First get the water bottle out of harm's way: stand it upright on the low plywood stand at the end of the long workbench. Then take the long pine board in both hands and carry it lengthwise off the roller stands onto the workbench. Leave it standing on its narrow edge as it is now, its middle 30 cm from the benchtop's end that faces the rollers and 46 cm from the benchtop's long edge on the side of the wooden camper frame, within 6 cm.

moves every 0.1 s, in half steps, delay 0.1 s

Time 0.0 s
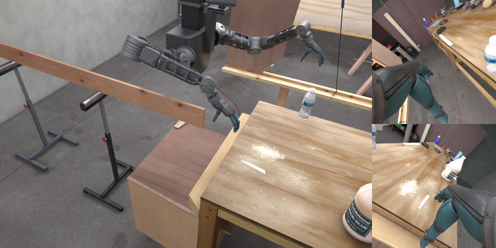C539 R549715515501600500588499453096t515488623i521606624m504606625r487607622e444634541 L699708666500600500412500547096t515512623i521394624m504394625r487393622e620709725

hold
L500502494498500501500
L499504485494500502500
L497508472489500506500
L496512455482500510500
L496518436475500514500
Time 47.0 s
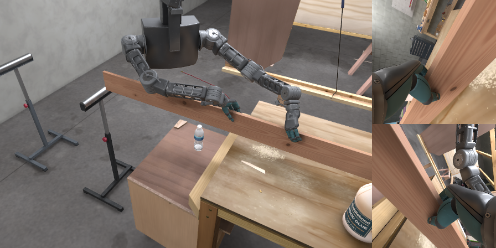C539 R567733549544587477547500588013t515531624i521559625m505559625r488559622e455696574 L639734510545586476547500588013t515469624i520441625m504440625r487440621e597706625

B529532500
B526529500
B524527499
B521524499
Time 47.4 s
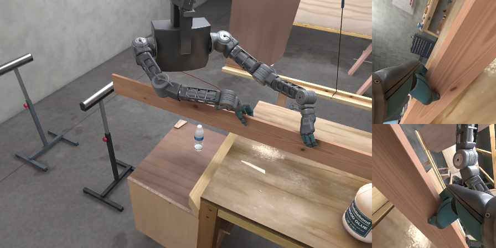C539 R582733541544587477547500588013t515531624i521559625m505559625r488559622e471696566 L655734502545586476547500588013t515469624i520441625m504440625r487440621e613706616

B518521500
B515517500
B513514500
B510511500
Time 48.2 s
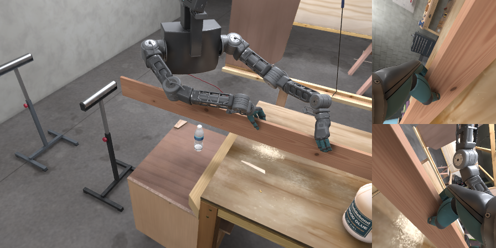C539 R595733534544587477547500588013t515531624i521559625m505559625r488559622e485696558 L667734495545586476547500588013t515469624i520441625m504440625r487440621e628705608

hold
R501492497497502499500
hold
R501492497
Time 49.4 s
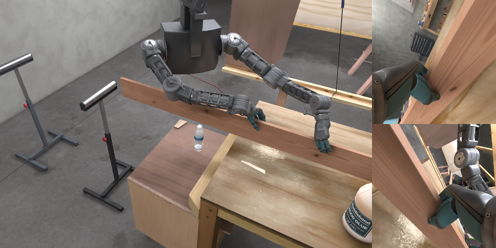C539 R596735534544587476547500588013t516531624i521559625m505559625r488559621e485695558 L668736495545586476547500588013t515469624i520441625m504440625r487440621e627706608

R505502496e503492497 L508502498
R505502496e504496499 L508502498
R506502498e504494499 L508502498
R508502498e504492499 L508502498
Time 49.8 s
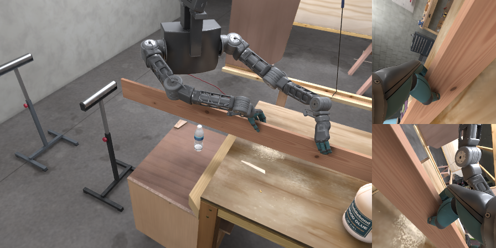C539 R597737534544587476547500588013t515531624i521559625m505559625r488559621e486694558 L669738495545586476547500588013t515469624i520441625m504440625r487440621e627706608

R508502498e506490498 L508502498
R508502498e504492499 L508502498
R505502496e504496501 L508500498
R505502496e504500501 L507500496
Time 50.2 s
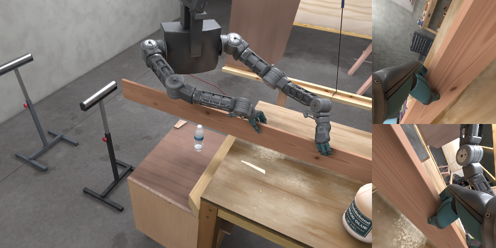C539 R598739534544587476547500588013t515531624i521559625m505559625r488559621e487693559 L670740495545586476547500588013t515469624i520441625m504440625r487440621e627706608

R508502498e507502502 L507502496
R508504498e506500500 L508502498
R506502498e504502501 L506502498
R503502497e502504499 L503502497
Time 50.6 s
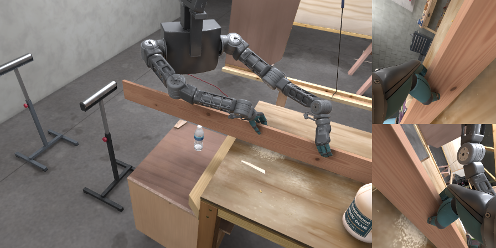C539 R599742534544587476547500588013t515531624i521559625m505559625r488559621e489693560 L671742495545586476547500588013t515468624i520441625m504440625r487440621e626706607

R503504497e502504499 L503504497
R501504497e499504498 L501504497
R501504497e499504498 L501502497
R501504497e499504498 L501502496t500467485r500506497
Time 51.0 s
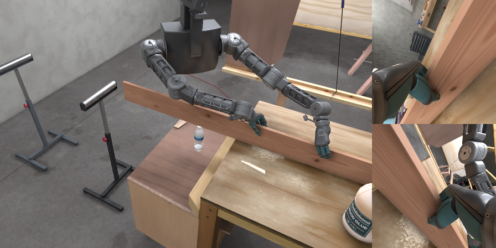C539 R599744534544587476547500588013t515531624i521559625m505559625r488559621e490694561 L671745496545586476547500588013t515469624i520441625m504440625r487440621e626707607

R503506497e502504499 L503504497
R503504497e502504499 L503502497
R502508499e502506499 L504506499
R502492499 L502492499
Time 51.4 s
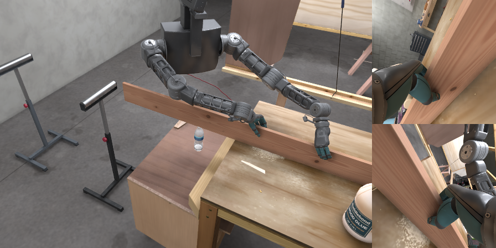C539 R599745534544586476547500588013t515531624i521558625m505559625r488559621e490695561 L671746495545586476547500588013t514469624i519441625m504440625r486440621e626707607

hold
hold
Li501518492m500508496r501505498
hold
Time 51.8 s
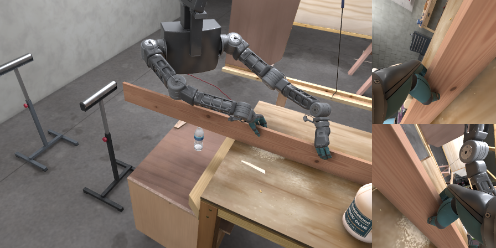C539 R599745534544587476547500588013t515531624i521558625m505559625r488559621e490695561 L671746495545586476547500588013t514469624i520441625m504440625r486440621e626707607

hold
R504500499t503526490i499487495m500495498r500496498 L503500497t500476492i499512496m500506498r501503499
R503502497t501508498i499496499m500498499r500499500 Lt500493498i499503499m500502499r500501500
Rt500499500i500501500m500501500r500501500e499492496 L502502499t500501500i499498500m500499500r500499500
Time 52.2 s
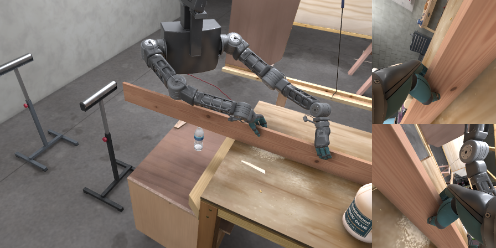C539 R599745534544587476547500588014t516530625i521558625m505559625r488559621e490695561 L671746495545586476547500588014t515469625i523441625m503440625r487440621e625707607

Rt500497500i500503500m500504500r500504500 L502502499t499503500i499496500m500496500r499496500
R499494498t500496500i500506500m500506500r500505500 L502494499t499504499i499495500m500494500r500495500
R500484500t499484499i500519499m500518500r500517500 L500484500t500516499i499482500m501485500r500482500
R498464501t500475499i500529499m500525500r500523501 L499466503t500526499i499473500m501473500r501476501
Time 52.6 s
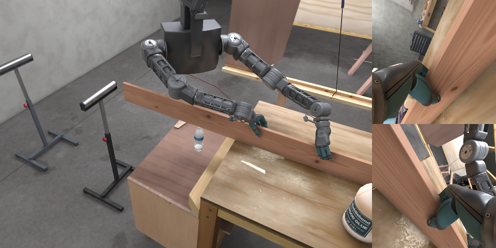C539 R599744534544586476548500588023t516526625i521564625m505564625r488564621e490694560 L672745495546586476547500588023t515473624i522436625m503435625r487435621e625707607

R498448501t500475499i500528500m499527500r500528500 L499448503t500525500i500473500m501477501r501478501
R494430502t500485500i500516500e486458483 L495428504i500484500m500482500r501483500
R489418506 L489418506t500506500
R480414509m500502500 L480416511
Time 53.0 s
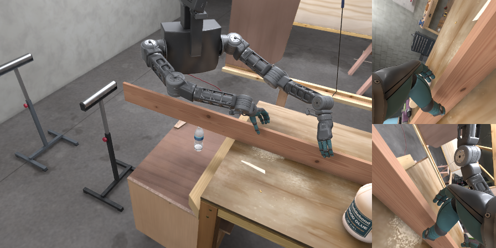C539 R599733534544586476548500588079t515500624i521594625m504593625r488593622e488689558 L671734495546586476547500588078t515500624i521407626m504408626r488408622e627705608

R473418515e461458477 L473420513
R473430515e464458480 L471430516
R475442512 L475442514
R482460510 L482458510
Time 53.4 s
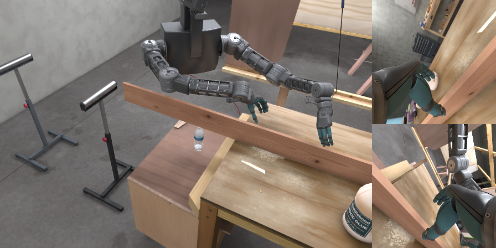C539 R594717537544586475548501588080t515499624i521594625m504594625r488595622e480680554 L666718498546585476547500588080t515501624i521406626m504405626r488406622e630703610

R489474506 L489476506
R495488504r499500500 L494488502
hold
hold
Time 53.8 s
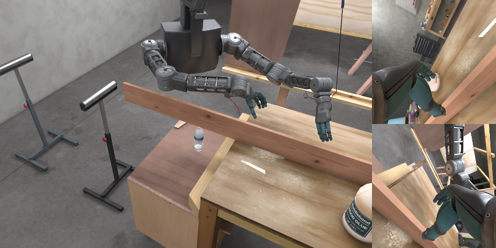C539 R591712538544586476548500588080t515499624i521594625m504594625r488595622e477677552 L664713499546586476547500588080t515501624i521406626m504405626r488406622e631701611

hold
hold
L500500500
R499500503 L499502503
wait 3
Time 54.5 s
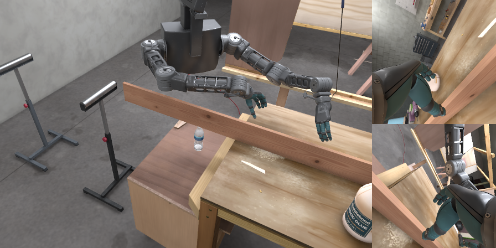C539 R591712538544586476548500588080t515499624i521594625m504594625r487594622e477677552 L664714499546586476547500588080t515501624i521406626m504405626r488406622e631702611

hold
hold
hold
hold
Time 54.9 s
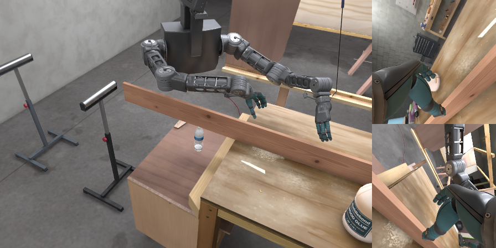C539 R591712538544586476548500588080t515499624i521594625m504594625r487594622e477677552 L664714499546586476547500588080t515501624i521406626m504405626r488406622e631702611

hold
hold
hold
hold
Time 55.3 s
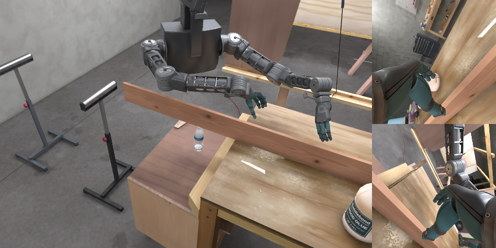C539 R591712538544586476548500588080t515499624i521594625m504594625r487594622e477677552 L664714499546586476547500588080t515501624i521406626m504405626r488406622e631702611

done
